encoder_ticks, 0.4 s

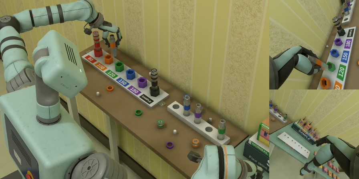R joints 129 134 -83 118 139 -106 46, 317 -470 329, 0 0 -100, 100 0 0, 81, tips 13 -10 103, 18 89 104, 3 90 105. L joints 41 97 -30 100 118 -60 11, 505 420 145, 0 -1 -100, -93 37 -1, 15, tips 12 -24 104, 21 -53 105, 5 -50 104. Torso joints 224. Base. Camera -212 -875 1237, 39 63 -67, 82 -57 -5
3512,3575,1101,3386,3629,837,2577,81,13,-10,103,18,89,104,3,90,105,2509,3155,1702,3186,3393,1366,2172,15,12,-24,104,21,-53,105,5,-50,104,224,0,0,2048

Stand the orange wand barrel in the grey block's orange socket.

3512,3576,1101,3386,3629,837,2576,81,13,-10,103,18,89,104,3,90,105,2447,3136,1715,3063,3467,1377,1999,1,15,-34,101,19,-46,103,5,-49,104,224,0,0,2048
